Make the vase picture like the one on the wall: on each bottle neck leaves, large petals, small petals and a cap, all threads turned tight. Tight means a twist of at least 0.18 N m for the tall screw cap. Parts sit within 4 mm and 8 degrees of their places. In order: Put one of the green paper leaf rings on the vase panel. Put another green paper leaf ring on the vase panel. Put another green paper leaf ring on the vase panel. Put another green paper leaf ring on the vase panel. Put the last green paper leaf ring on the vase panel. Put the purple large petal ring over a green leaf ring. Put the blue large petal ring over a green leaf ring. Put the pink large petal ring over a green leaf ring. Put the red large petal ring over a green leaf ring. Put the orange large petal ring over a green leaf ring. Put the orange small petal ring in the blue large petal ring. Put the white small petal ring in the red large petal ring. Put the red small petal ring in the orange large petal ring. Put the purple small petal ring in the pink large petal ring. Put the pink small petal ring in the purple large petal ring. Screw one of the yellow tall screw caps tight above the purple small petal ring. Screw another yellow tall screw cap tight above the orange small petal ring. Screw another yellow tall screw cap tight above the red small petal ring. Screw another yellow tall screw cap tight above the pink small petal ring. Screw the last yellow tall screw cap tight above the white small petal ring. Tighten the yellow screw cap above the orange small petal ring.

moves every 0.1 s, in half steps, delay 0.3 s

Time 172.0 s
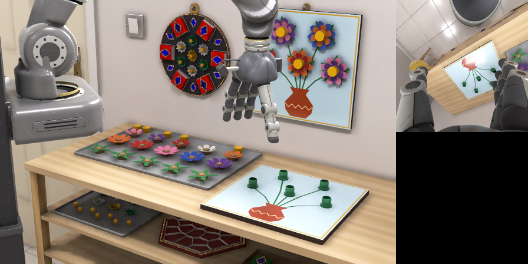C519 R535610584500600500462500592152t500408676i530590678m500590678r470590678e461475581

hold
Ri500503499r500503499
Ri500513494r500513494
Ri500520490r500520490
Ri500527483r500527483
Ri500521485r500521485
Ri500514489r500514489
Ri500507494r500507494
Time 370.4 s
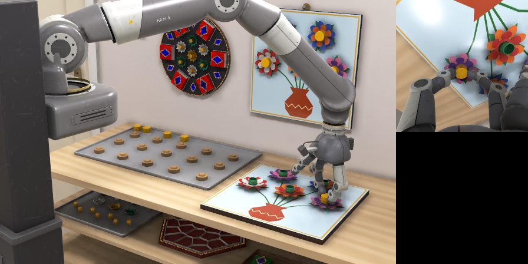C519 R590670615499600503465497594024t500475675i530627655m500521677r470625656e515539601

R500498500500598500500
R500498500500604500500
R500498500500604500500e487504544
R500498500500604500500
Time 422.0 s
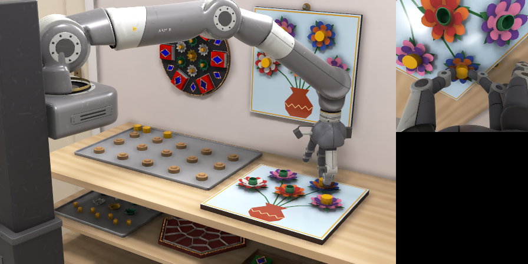C519 R595670643500600503496497600024t500476675i530619662m500522677r470611668e513552615

hold
R500496500500526500500
R500498500500556500500
R500498500500578500500
R500496500500594500500
R502498501500600500500
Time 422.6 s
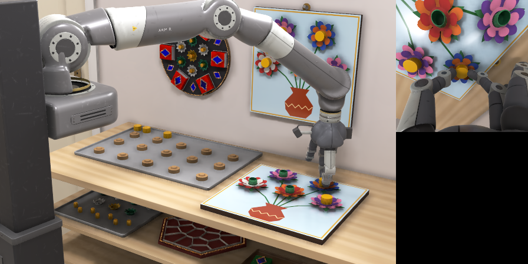C519 R595670643500600503510497599024t500476675i530619662m500522677r470613666e513552616

R502498501500600500500
R500496500500600500500
R501498498500600500500e485508531
R501498498500600500500
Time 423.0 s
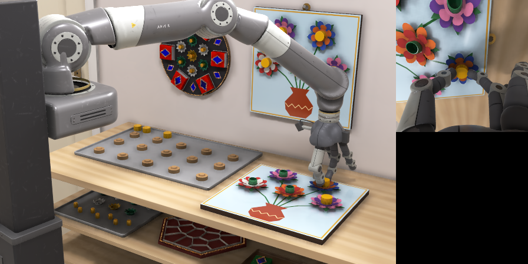C519 R595670643502600502573497568024t500475675i530619662m500522677r470613666e511552620

R501498498500600500500
R501498498500600500500
R501498498500600500500
R501498498500600500500
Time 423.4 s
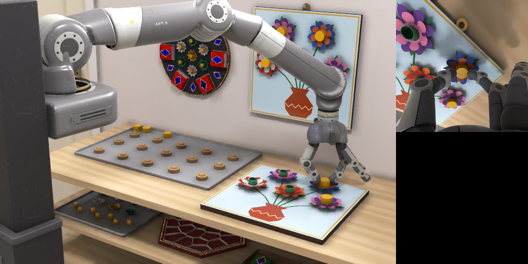C519 R595670643503600500600497497024t500475675i530619662m500522677r470614666e508554626

R501498498498600499500
R501498498498600499500
R499500497500600500500
R499500497500600500500
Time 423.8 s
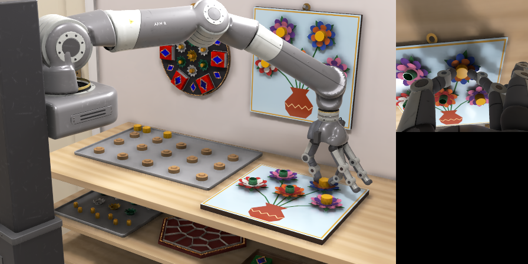C519 R595670643502600498568497427024t500475675i530619662m500522677r470614666e506557629

R499500497500600500500
R499502497500598500500
R499502497500590500500
R499500497500578500500
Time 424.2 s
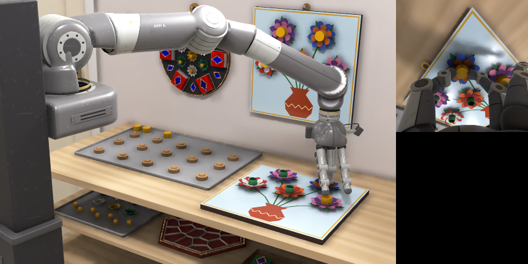C519 R595670643500600497497497400024t500475675i530619662m500522677r470614666e505562631

R498500499500562500500
R498500499500550500500
R498500499500538500500
R498500499500530500500
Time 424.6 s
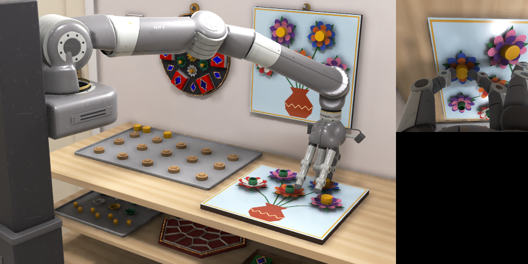C519 R595671643498600498437497423024t500475675i530619662m500522677r470614666e505565631

R498500499500528500500
R498500499500528500500
R498500499500528500500
R498500499500528500500
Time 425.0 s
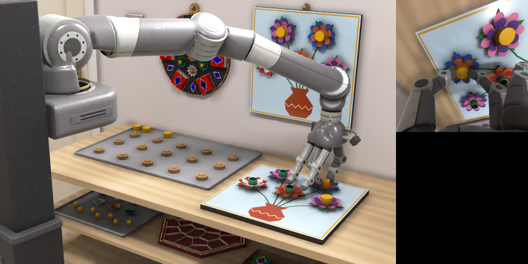C519 R595671643498600498417497444024t500475675i530619662m500522677r470614666e505566631

R498500499502528501500
R498500499502528501500
R498500499500530500500
R498500499500528500500
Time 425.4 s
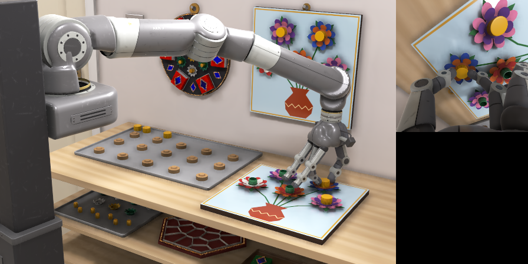C519 R595671643498600499407497464024t500475675i530619662m500522677r470614666e505567632

R498500499500520500500
R498500499500512500500
R500500500500498500500
hold
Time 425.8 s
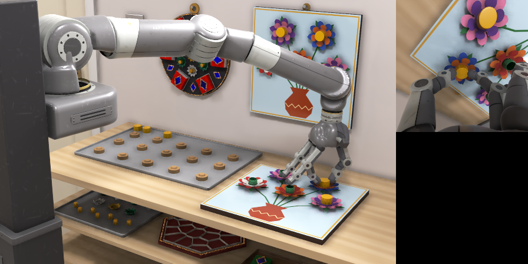C519 R595671643497600500401497483024t500475675i530619662m500522677r470614666e505568632

hold
hold
hold
R499500502500510500500
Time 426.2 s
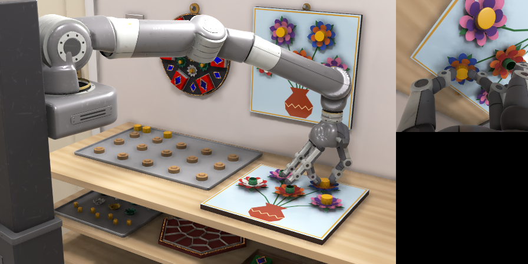C519 R595671643497600499401497484024t500475675i530619662m500522677r470614666e505568631

R499500502500522500500
R499502502500526500500
R499502504502526501500
R499502504502526501500
R499502504500526500500
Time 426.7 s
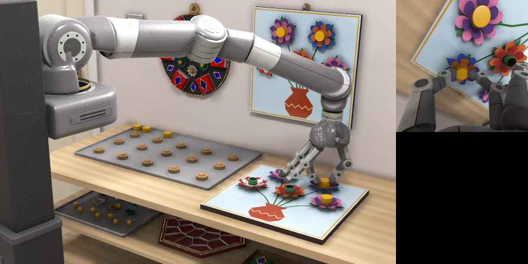C519 R595671643497600500400497494023t500476675i530619662m500522677r470614666e505568631

R499502502
R500502500500506500500
hold
hold
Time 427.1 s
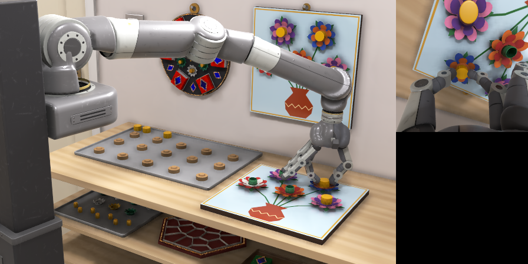C519 R595671643497600500401497512023t500476675i530619662m500522677r470614666e505568632

R499500502t500512496i500503498m500480493r500503498
R499496502t500501500i500501500m500499500r500501500
R500488500t500499500m500501500
R498478499t500498500i500499501m500502500
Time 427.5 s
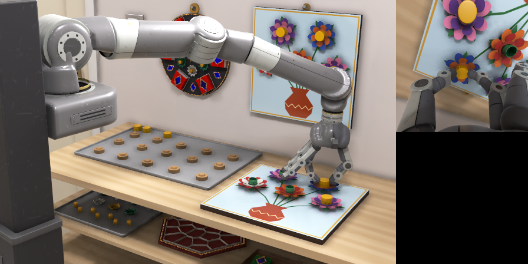C519 R595671643497600500401497513024t500476675i530619662m500522677r470614666e505568631

R493464502t500497499m500503499
R484454503500496500500t500495500i500502499m500505500r500504497
R461460510501478498500t500495500i500504497m500505500r500507494
R434472516503456499500i500504496r500506495
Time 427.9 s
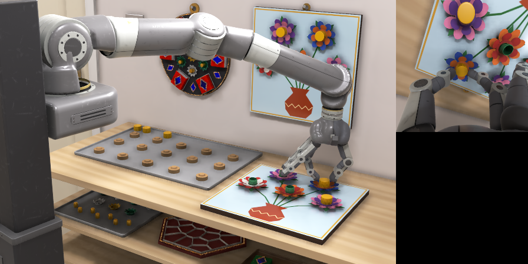C519 R595667643497600501401497513028t500474675i530619662m500524678r470613667e504566633

R415484522503432499500i500504496r500505496
R408494524503416499500r500509492
R407500526503408497500t500499500i500502498m500501500r500508493
R407500526503406497500r500505496
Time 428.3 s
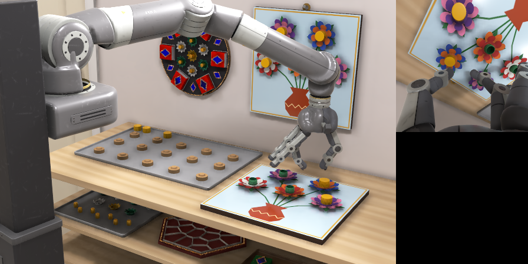C519 R584660646498600502401499489037t500469675i530622660m500529678r470616664e497553642

R408500528501408496500r500504496e453434516
R410500531501408496500r500502498
R410500537501408496500
R413498539502408494500
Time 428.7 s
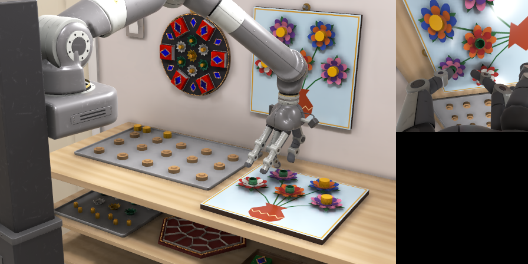C519 R563659652500600504432503427039t500468675i530624657m500530678r470623659e485534649

R416500542502408494500
R417500546502410494500
R418500551502410494500
R421500554500408494500
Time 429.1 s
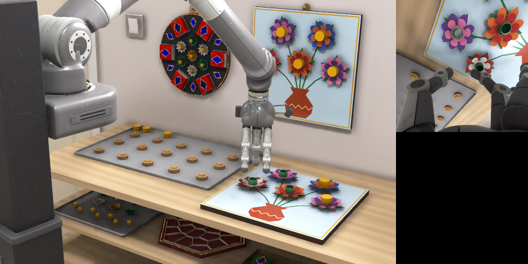C519 R543659660501600506498506400040t500468675i530624657m500530678r470624657e476520650

R426500557501410492500
R428500563501410492500
R432500566501410492500
R435500569501410492500
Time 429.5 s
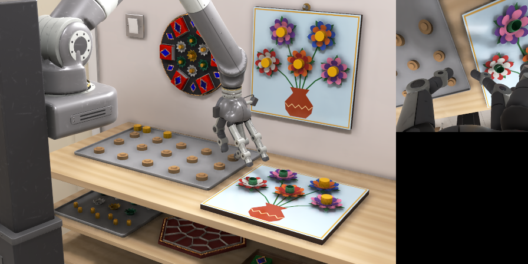C519 R525659672502600508564505424040t500468675i530624657m500530678r470624657e471511647

R438500572501410492500
R443498576501410490500
R446498579500410487500
R448500580500410487500
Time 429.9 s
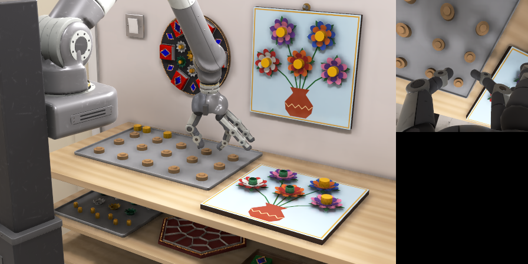C519 R510660687503599510599499485040t500468675i530624657m500530678r470624657e466508648

R450500580499410489500
R454500582499412489500
R457500585500410487500
R459500585499410485500
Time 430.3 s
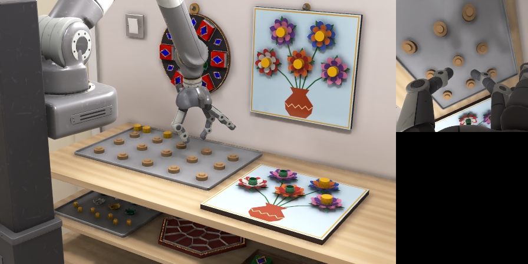C519 R498659705504599512584490553040t500468675i530624657m500530678r470624657e462509651

R463500587499410485500
R463500587499410485500
R465500587499410485500
R465500587499410485500
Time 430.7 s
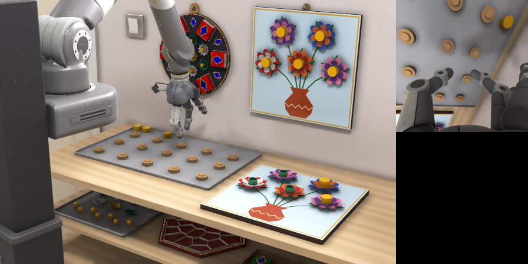C519 R489659724506599514527485595040t500468675i530624657m500530678r470624657e460514656

R466504588499410483500
R469508587499414483500
R471514579498432487500
R475520570499454489500
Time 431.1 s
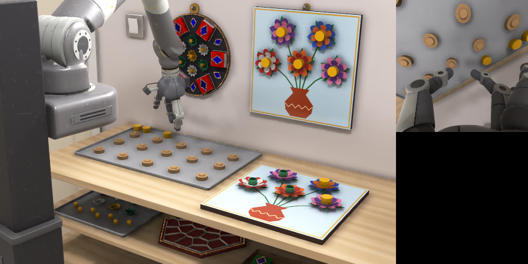C519 R481660744506598516457488590040t500468675i530624657m500531678r470624657e459523661

R483526551502478494500
R489528532503494499500
R495524515
R498518506
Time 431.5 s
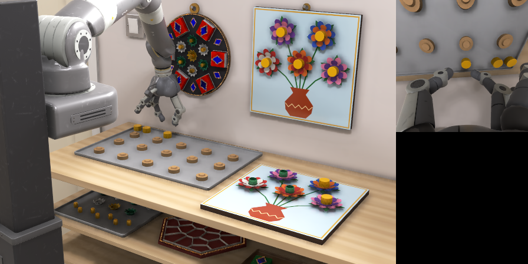C519 R475663761508598518421495561040t500468675i530624657m500531678r470624657e457538667

R499508502
hold
R500498500500500500500
R500500500
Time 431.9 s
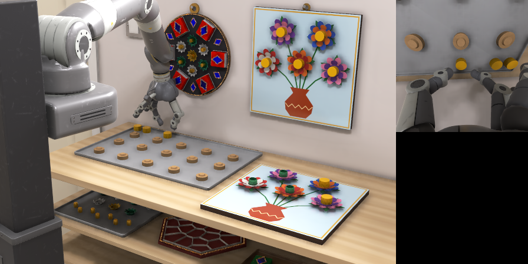C519 R474668764508598518420495560040t500468675i530624657m500531678r470624657e455546670

hold
R500502500
R501510498
R503520499
R502526501
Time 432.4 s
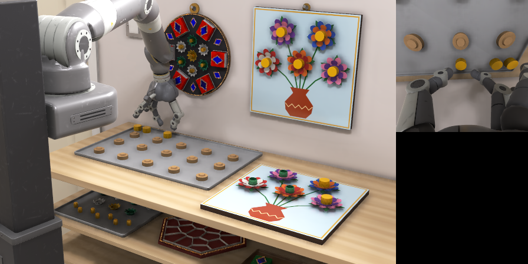C519 R474668764508598518420495560040t500468675i530624657m500531678r470624657e455547670

R500528500
R500522500
R501516498
hold
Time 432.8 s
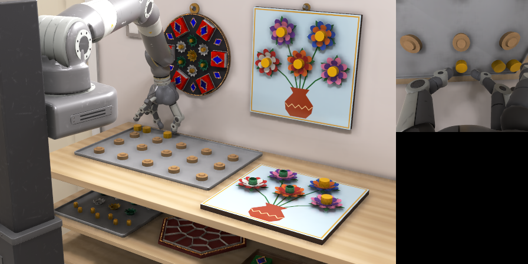C519 R474672764508598518420495560040t500468675i530624657m500531678r470624657e455550670

hold
hold
hold
R500500500t500503500m500496500
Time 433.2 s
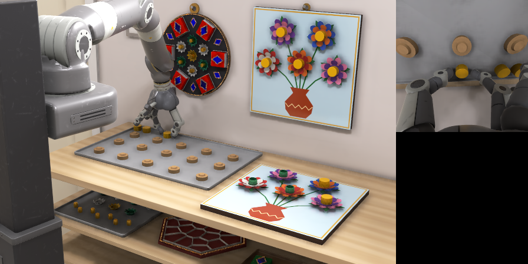C519 R474676764508598518420495560040t500468675i530624657m500531678r470624657e455553671

Rt500504500
Rm500496500
Rt500504500m500496500
Rt500504500m500496500
Rm500496500
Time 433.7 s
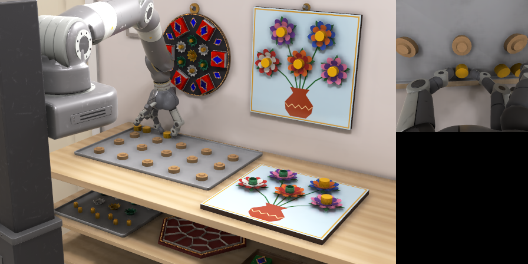C519 R474676764508598518420495560035t500470675i530624657m500528678r470624657e455553671

Rt500499500m500499500
Rt500501500i500497503m500496499r500497503
R500498500i500495505r500493506
R500492500t500503500i500493506
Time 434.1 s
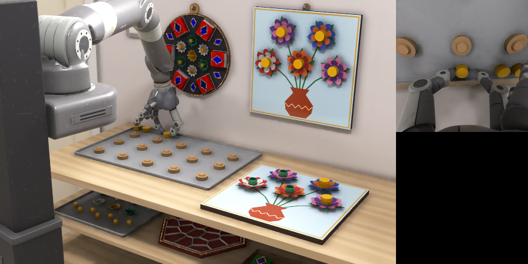C519 R474676764508598518420495560028t500473675i530624657m500525678r470624657e455553671

R500484500t500503499i500493505
R501472498i500496503m500496499r500496503
R502460494t500503499i500495504r500496503
R511444487499502502500i500495504r500496503
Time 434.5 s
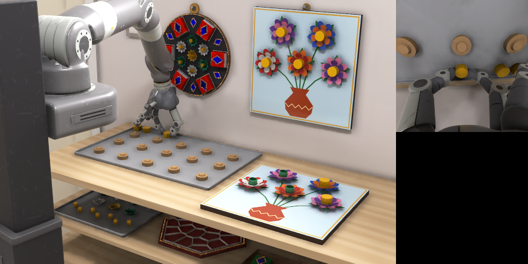C519 R474675764508598518420495560028t500473676i530620661m500524678r470619662e455552671

R520438471i500496503r500496503
R539444448500502500500
R554460427
R561478417497502501500
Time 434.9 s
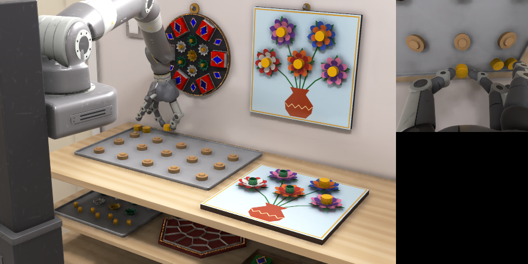C519 R475667763508598519421495560027t500473676i530613666m500524678r470615665e456544669

R563492413497504501500
R563500413
R563500413500502500500
R563500413500504500500
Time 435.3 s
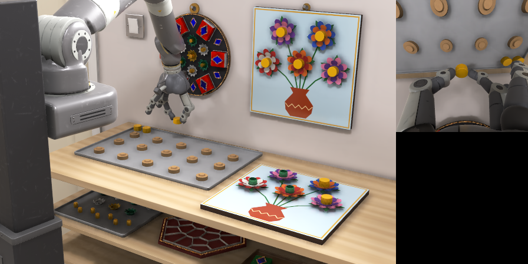C519 R485657748508598519421495561027t500473676i530612667m500524678r470612667e464527660

R565500414
R563500413497502501500
R563500413498502499500
R563500413500504500500
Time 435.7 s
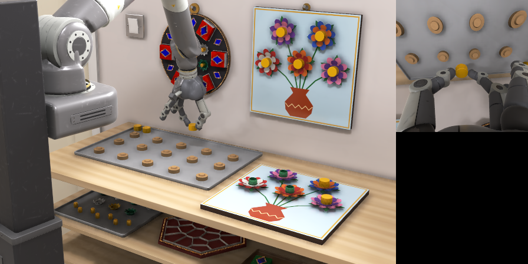C519 R499657729508598519423494563027t500473676i530612667m500524678r470612667e474518650

R562500415
R562500415497502501500
R565500414498504499500
R563500413
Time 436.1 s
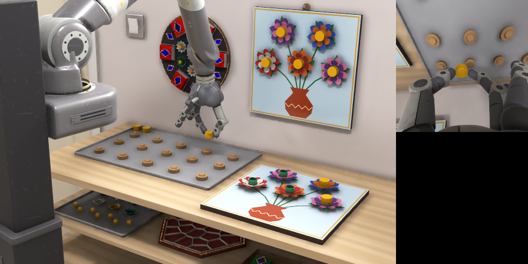C519 R514657709509598518424494565027t500473676i530612667m500524678r470612667e483513639

R561500413500502500500
R565500414500502500500
R563500413499504502500
R562500415
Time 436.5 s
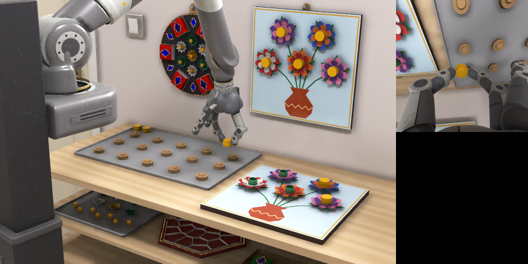C519 R528657690509598518425495567027t500473676i530612667m500524678r470612667e491511626

R562500415500502500500
R563500413500504500500
R563500413
R562500415500502500500
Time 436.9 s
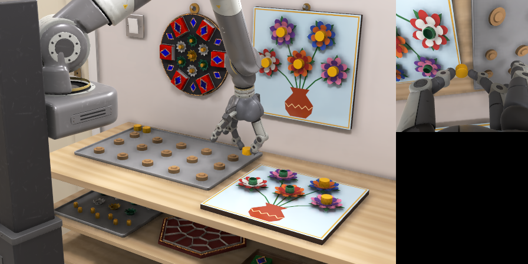C519 R542657671509598517427494568027t500473676i530612667m500524678r470612667e500511611

R562502415
R555504424501504498500
R547508436
R537510451498504499500
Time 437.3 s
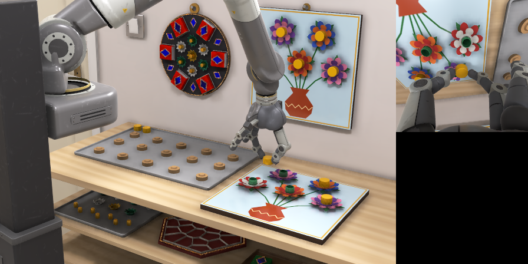C519 R556657651509598517428494569027t500473676i530612667m500524678r470612667e505513595

R527514465
R515516480500502500500
R506514489
R503508497
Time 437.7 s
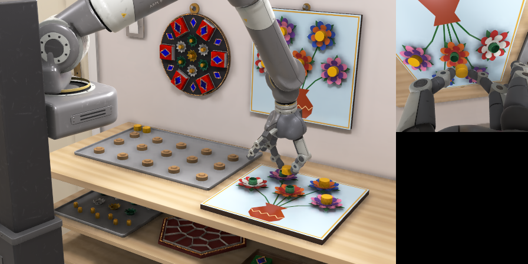C519 R567659636510598517430495571027t500473676i530612667m500524678r470612667e509516585

hold
hold
hold
R497504497
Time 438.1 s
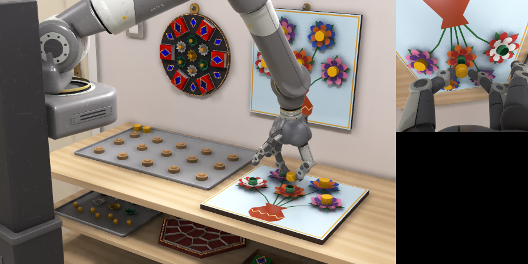C519 R569662633510598517430494572027t500473676i530612667m500524678r470612667e510519583

R494510494
R494514494
R496512494
R497512497
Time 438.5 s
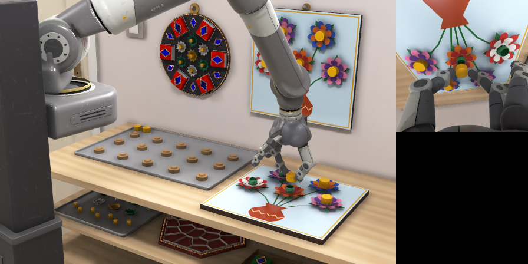C519 R568662633510598517430495572027t500473676i530612667m500524678r470612667e510519583

R498512499
R498510499
R500510500
R500510500
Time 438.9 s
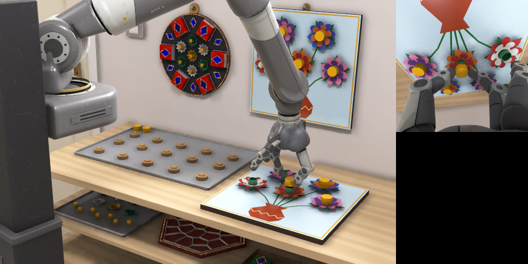C519 R567665632510598517431495572027t500473676i530612667m500524678r470612667e511521583

R500510500
R500510500
R500508500499502502500
R501504503493510508500
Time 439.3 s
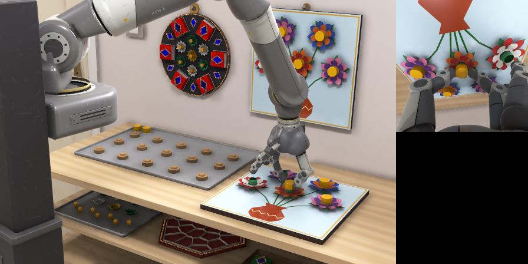C519 R567668632510598517430495572027t500473676i530612667m500524678r470612667e512522583

R501502503487518515500
R503500503484522518500
R503498503485524518500
R499500497503496497500
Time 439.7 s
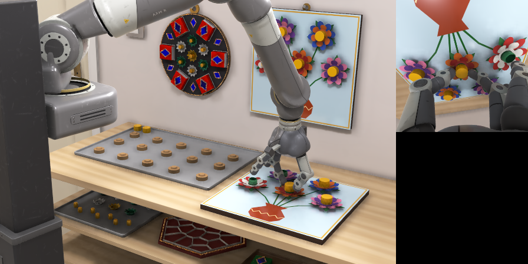C519 R568669632506599513435494575027t500473675i530612667m500524678r470612667e512524585

hold
hold
hold
hold
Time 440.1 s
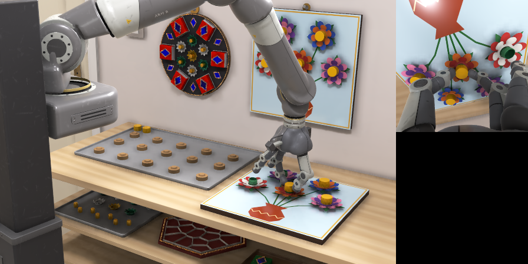C519 R568669632502600509439494579027t500474675i530612667m500524678r470612667e513526590

hold
R500500500497502501500
R501502503493512508500
R503500503491524514500
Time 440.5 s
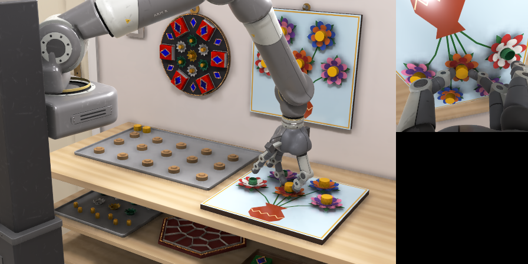C519 R568669632503599510439494579027t500474675i530612667m500524678r470612667e513525589

R501500503493546508500
R500500500497568503500
R500498500500586500500
R500500500500598500500
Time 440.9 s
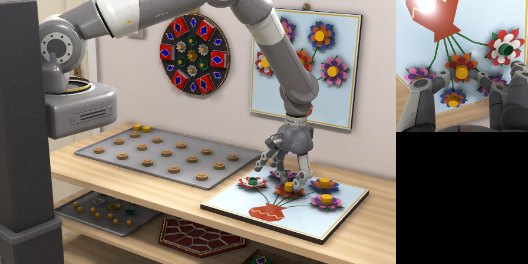C519 R568669632498600505451494587027t500474675i530612667m500524678r470612667e513527592

R500500500500602500500
R500500500500604500500
R501500498500604500500
R501500498497604501500
